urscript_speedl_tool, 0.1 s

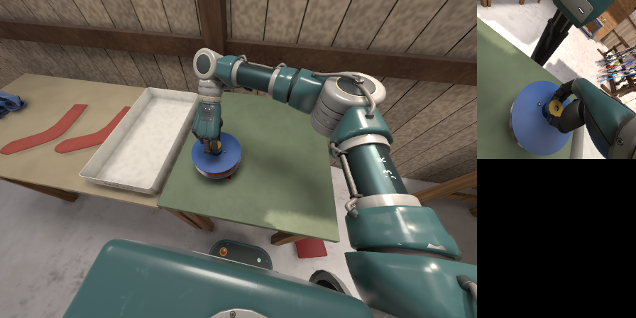R -75 422 313, 0 100 1, -18 0 -98, 29, tips 16 26 124, 23 68 125, 5 70 125, -10 40 60, -21 39 54. Base. Camera 1382, 0 85 52, 100 0 0

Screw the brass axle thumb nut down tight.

speedl(in_tool([0.000, -0.005, 0.001, 0.01, 0.06, 1.76]), a=5)
rq_move(219)
set_thumb([0.000, 0.000, 0.000])
set_index([0.000, 0.000, 0.000])
set_middle([0.000, 0.000, 0.000])
set_ring([0.001, 0.009, -0.017])
set_little([-0.004, 0.011, -0.013])
set_base([0.000, 0.000, 0.00])
